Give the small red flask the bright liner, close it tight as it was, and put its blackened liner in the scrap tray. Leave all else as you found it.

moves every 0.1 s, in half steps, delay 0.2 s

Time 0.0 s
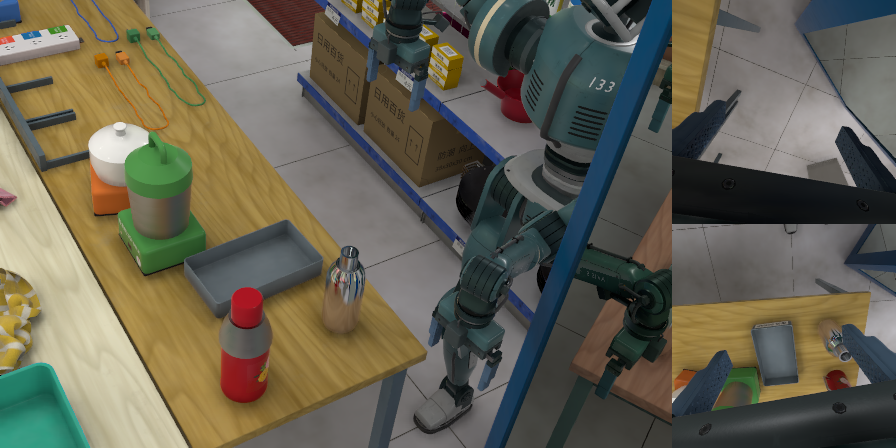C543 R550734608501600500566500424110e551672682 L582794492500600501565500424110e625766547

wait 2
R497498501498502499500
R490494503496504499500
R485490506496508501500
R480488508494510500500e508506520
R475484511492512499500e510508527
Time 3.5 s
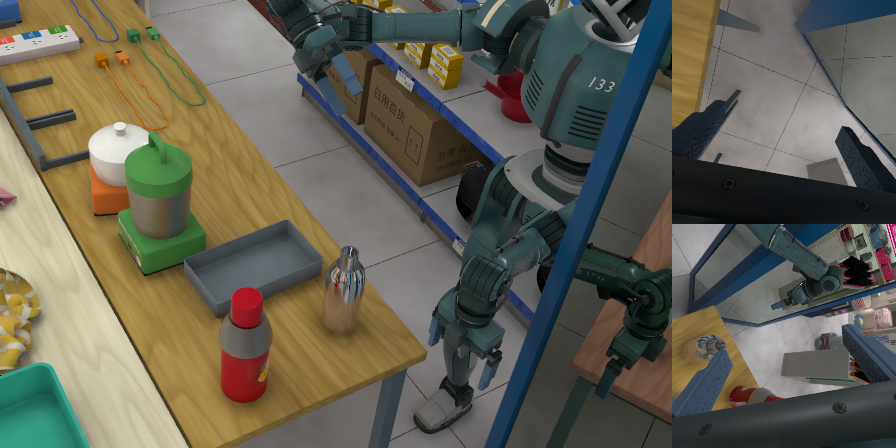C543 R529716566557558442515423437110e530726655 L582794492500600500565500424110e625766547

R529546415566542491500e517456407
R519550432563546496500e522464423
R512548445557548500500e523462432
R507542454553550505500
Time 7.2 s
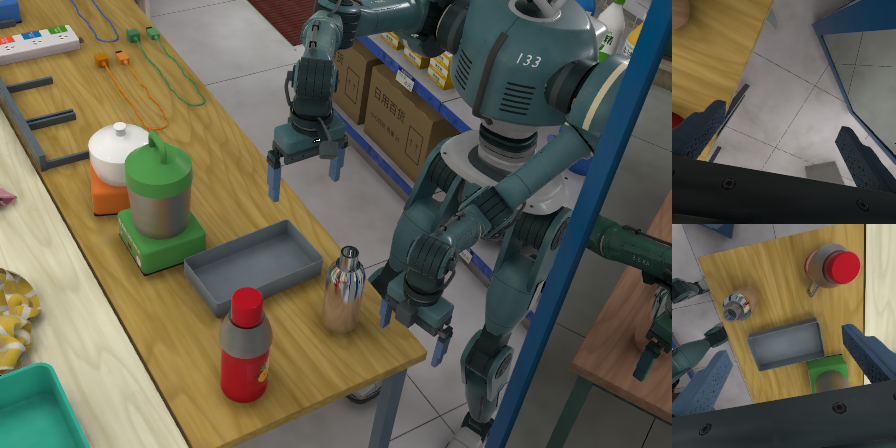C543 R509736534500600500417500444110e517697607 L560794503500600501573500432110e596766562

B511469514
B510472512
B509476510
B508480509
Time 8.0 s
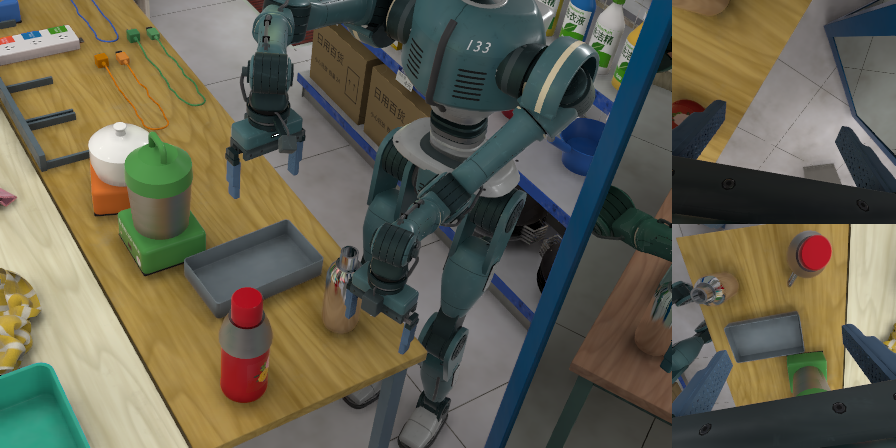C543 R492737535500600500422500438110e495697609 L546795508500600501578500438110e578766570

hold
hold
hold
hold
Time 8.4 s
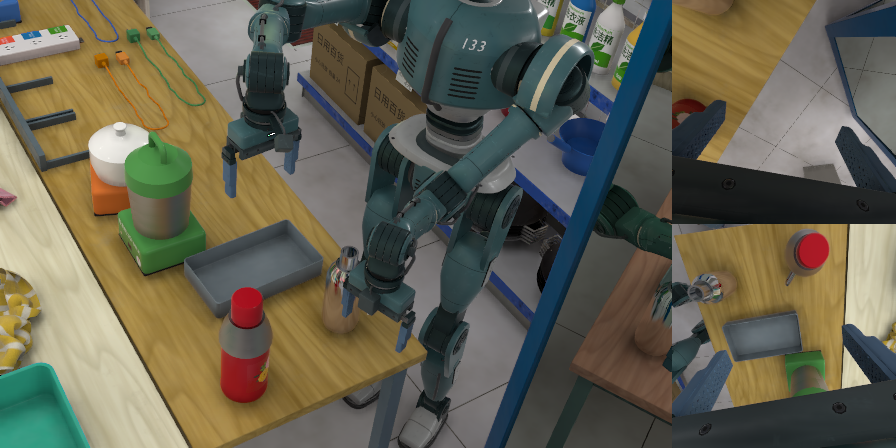C543 R492736535500600500422500437110e494697609 L545795508500600501578500438110e577766570

R500502500 L500502500
R500510500e500510500 L500510500e500510500
R500522500e500522500 L500522500e500522500
R500536500e500534500 L500536500e500534500
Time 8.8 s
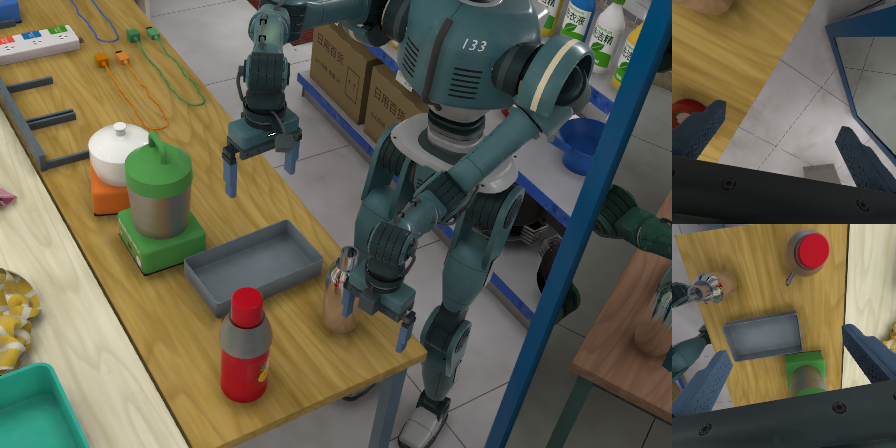C543 R492737535500600500422500437110e494697609 L545795508500600501578500438110e577766570

R500546500e497544501 L500546500e502542501
R500552500e497548501 L500552500e502546501
R500550500e497546501 L500550500e502546501
R500544500e500544500 L500544500e500544500
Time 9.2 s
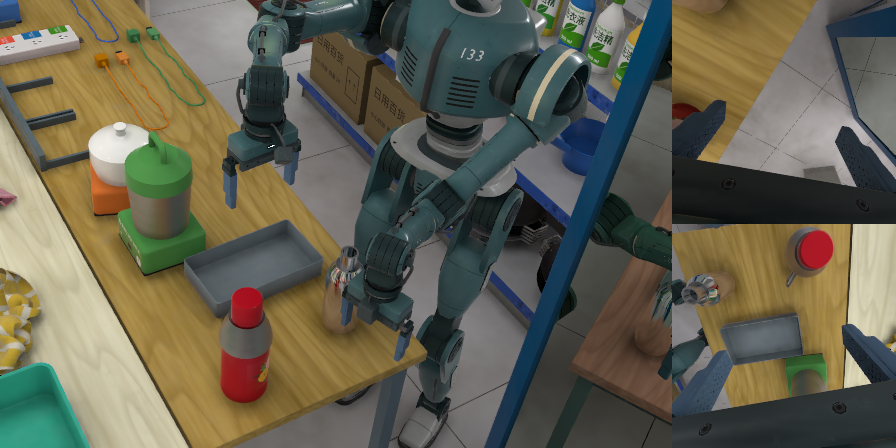C543 R492744535500600500422500437110e493704609 L545802508500600501578500438110e577772570

R500540500e501542498 L500540500e500542500
R500540500e501542498 L500540500e500540500
R500540500e500540500 L500540500e500540500
R500540500e500540500 L500540500e500540500
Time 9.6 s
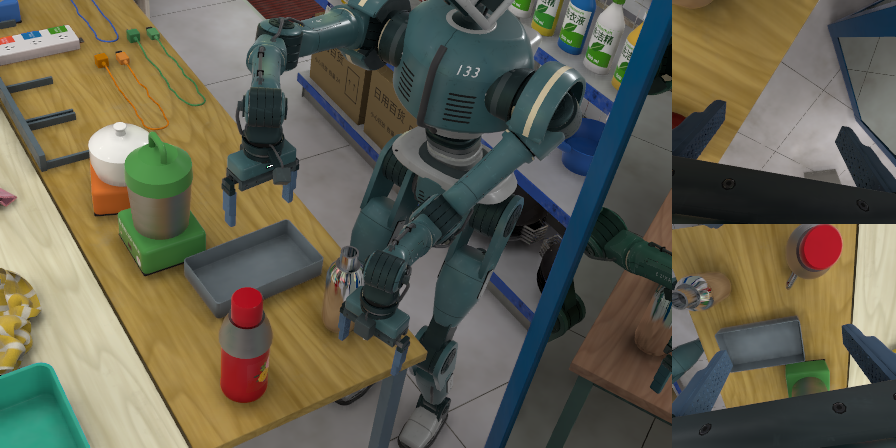C543 R491754535500600500422500437110e493714609 L545812508500600501578500438110e577782570

R500540500e500540500 L500540500e500540500
R500538500e501538498 L500538500e498540499
R500540500e503540499 L500540500e498542499
R500538500e503542499 L500538500e498542499
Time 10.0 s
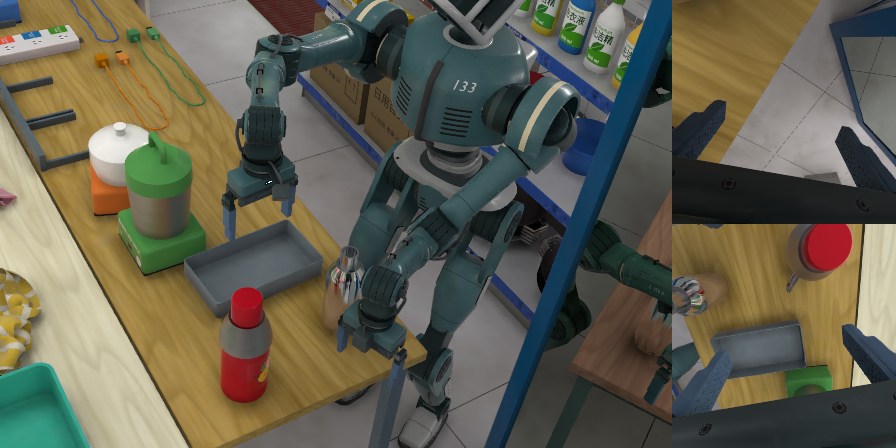C543 R491763535500600500422500437110e493723609 L545821508500600501578500438110e577791570

R500532500e504538498 L500532500e498540499
R500520500e503524499 L500518500e498526499
hold
L500500500
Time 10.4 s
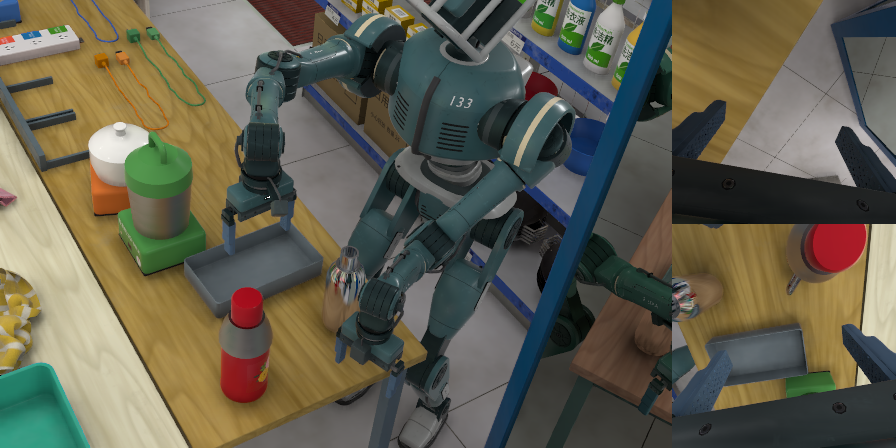C543 R491771535500600500422500437110e493731609 L545829508500600501578500438110e577800570

hold
hold
hold
L491500499505490507500
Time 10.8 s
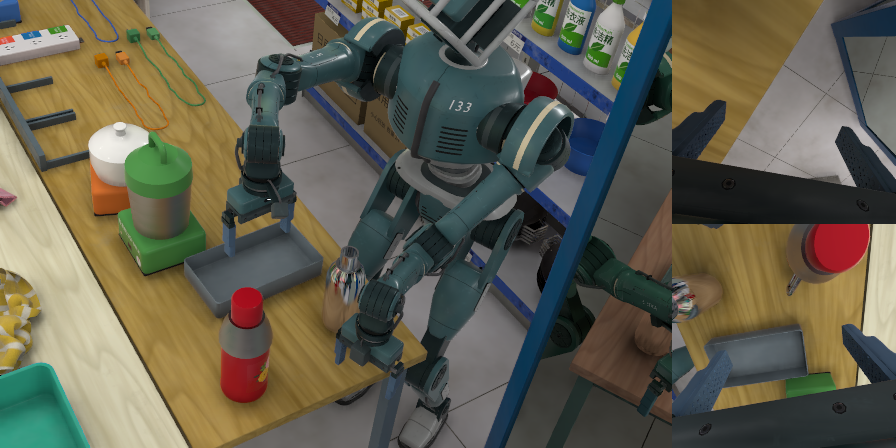C543 R492771535500600500422500437110e494732609 L545829508500600501578500438110e577801570

L480498498511478518500e497490489
L465492496519464527500e499488481
L459490495524454535500e504492477
L455490495527450537500e510498478
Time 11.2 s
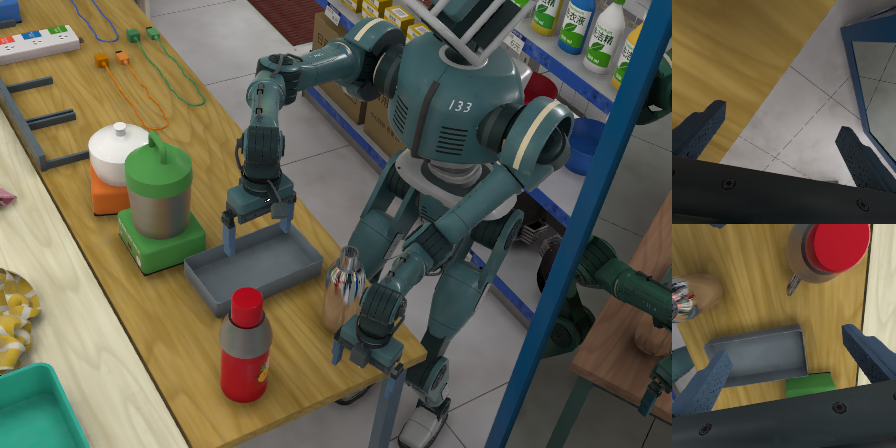C543 R491771535500600500422500437110e493732609 L543829508494600504583507444110e576800569

L455488495529450538500e515502481
L456488496532452537500e517508487
L458488497535452536500e517512491
L459488499537454535500e518516497
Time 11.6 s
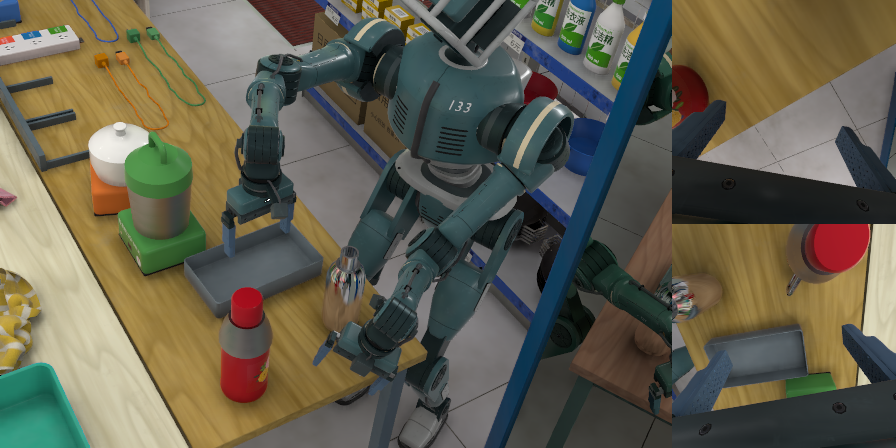C543 R491771535500600500422500437110e494732609 L534827507465592516591537480110e578799565

L460486498538454534500e519518499
L462488499541456533500e519518504
L463488500545456530500e519520506
L465488501548458530500e520522509
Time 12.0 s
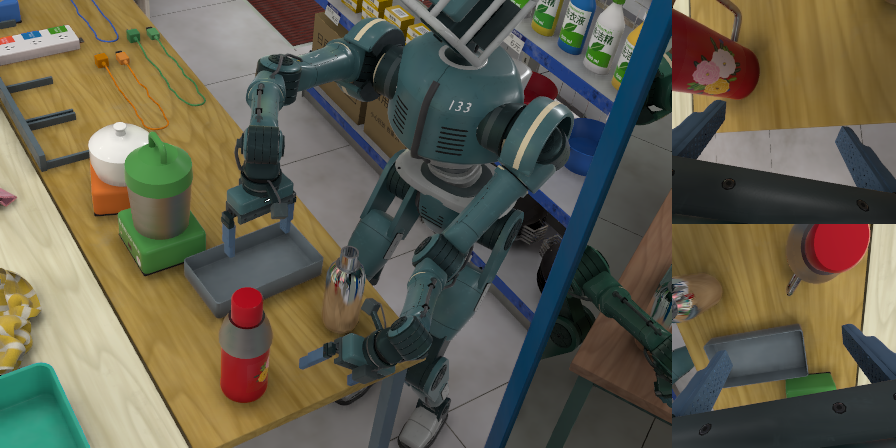C543 R491771535500600500422500437110e494732609 L525824506437575522578559523110e582802563

L465490501549460528500e518524513
L466490503551462527500e519526515
L470488504552466525500e515524518
L474490506554468526500e510520522
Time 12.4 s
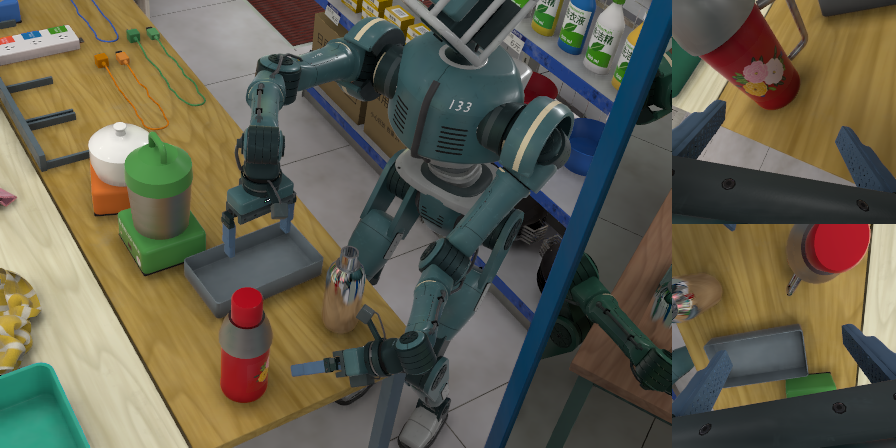C543 R491772535500600500422500437110e493732609 L517822506417551520551557565110e586806565

L474490506557470526500e511520525
L475492507557472526500e516522525
L478494506553476524500e518522524
L483496506542482519500e517518519
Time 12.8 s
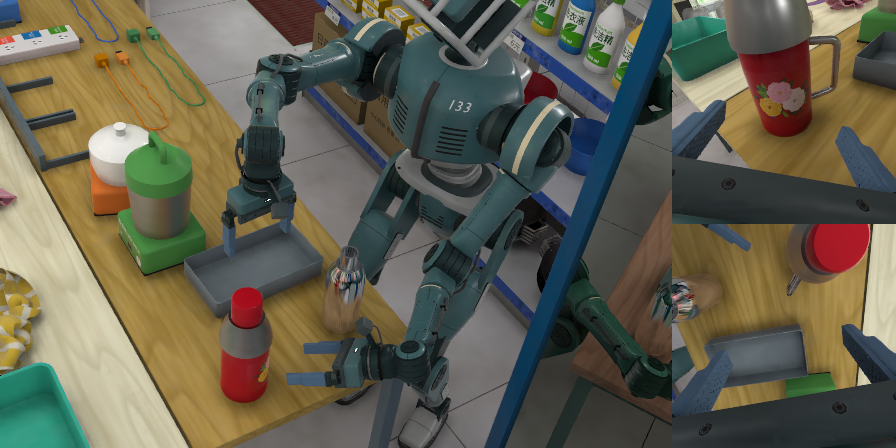C543 R491771535500600500422500437110e494732609 L511819507405527514523531592110e588811570

L489496503529488514500e514512512
L495498501517494507500e508506507
hold
hold
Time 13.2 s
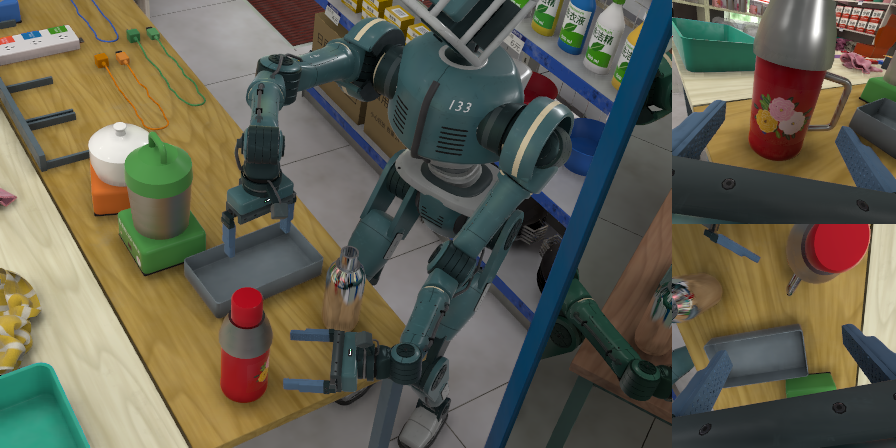C543 R491771535500600500422500437110e494732609 L507818508401510506507502600110e592814573

hold
L483500502
L464500502
L444502505e486486485
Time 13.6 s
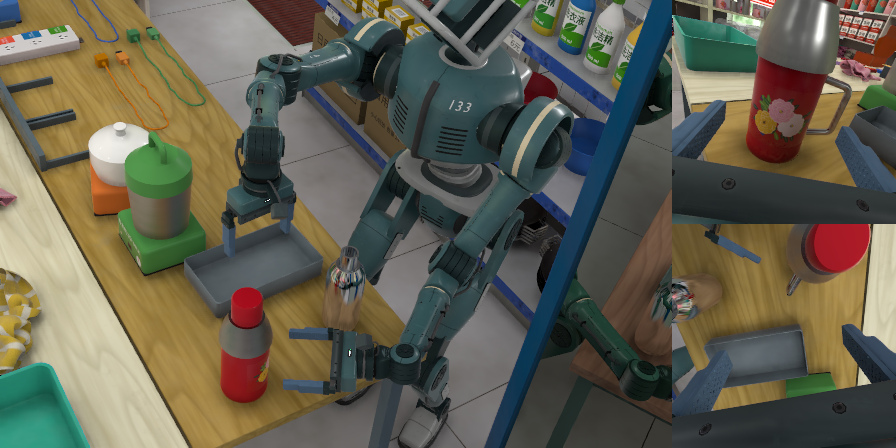C543 R491771535500600500422500437110e493732609 L507818508401509506506500600110e592815574

L433504505e484482479
L428504505e475472479
L431500504497498501500
R500500500 L444502505
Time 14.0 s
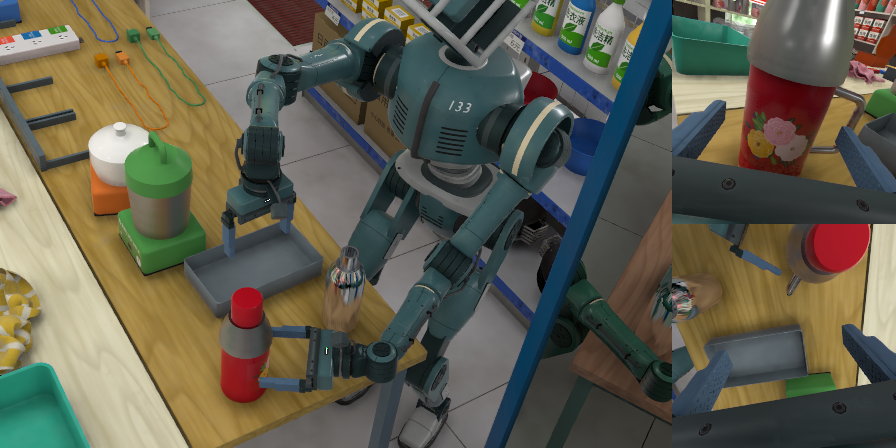C543 R491772535500600500422500437110e494733609 L494819509401509506506500600110e589812570

L460502502
L479500500
hold
hold
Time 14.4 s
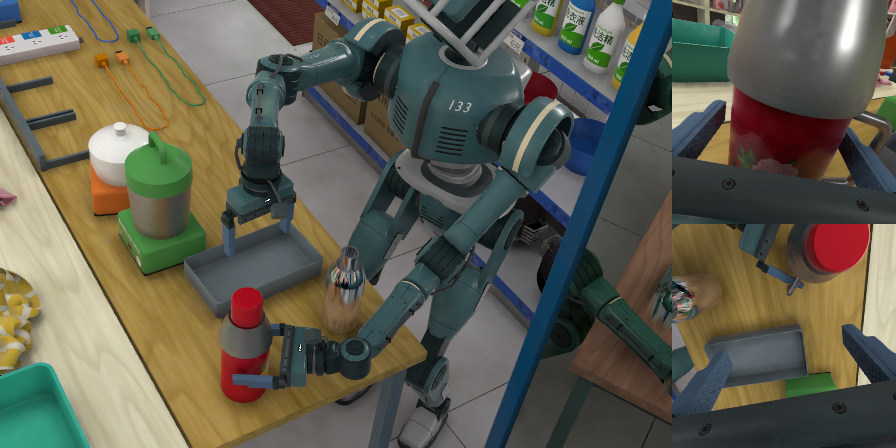C543 R491771535500600500422500437110e494732609 L483819510401509505506501600110e583805567

L500502500500500500471
hold
hold
hold
hold
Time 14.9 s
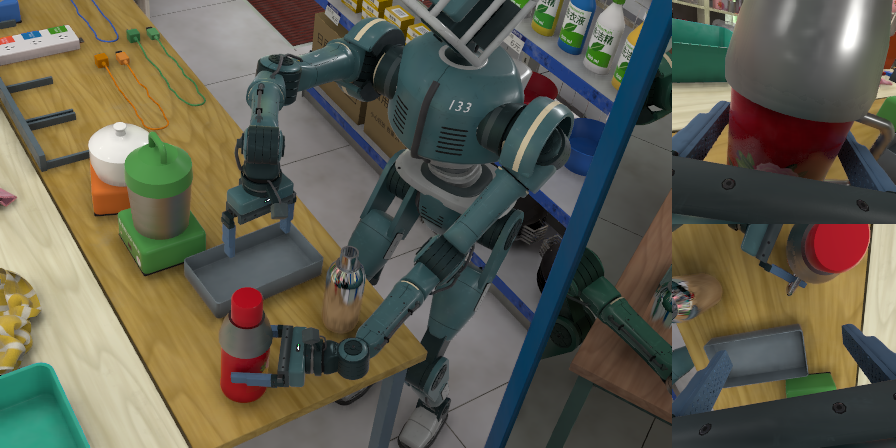C543 R491771535500600500422500437110e494732609 L483819510401509505506501600102e583805567

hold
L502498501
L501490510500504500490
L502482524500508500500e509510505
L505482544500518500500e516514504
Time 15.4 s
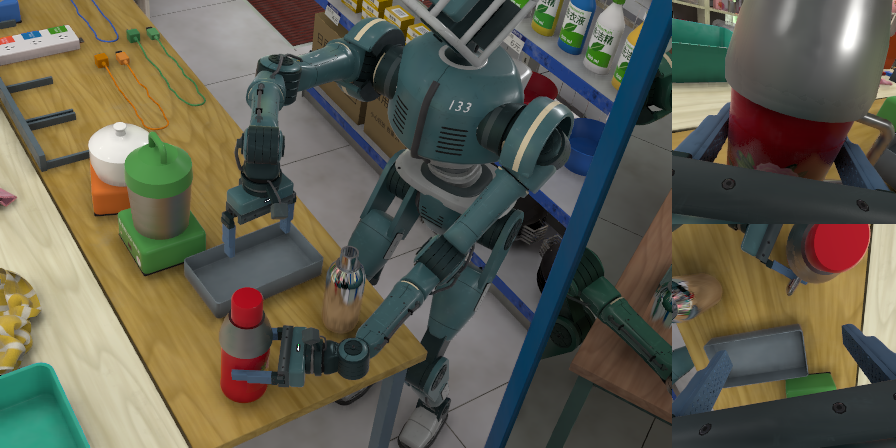C543 R491771535500600500422500437110e494732609 L483819510401509505505501600089e583805567

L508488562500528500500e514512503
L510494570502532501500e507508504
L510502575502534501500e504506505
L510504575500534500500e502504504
